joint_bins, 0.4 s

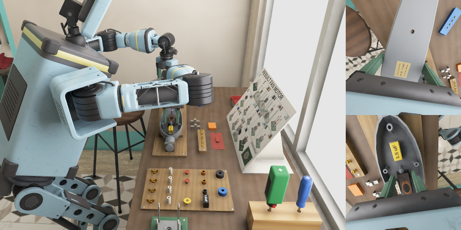R joints 124 30 -106 108 -90 76 24, 462 -111 46, -2 -1 -100, -80 60 1, 44. L joints 120 22 -87 76 -90 93 -114, 597 122 126, 0 0 -100, 22 -98 0, 100. Torso joints 375. Base. Camera -176 -1043 716, 50 71 -49, 82 -57 0

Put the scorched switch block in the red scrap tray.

125 127 127 127 125 126 128 101 128 128 128 128 128 128 128 209 128 128 128 128
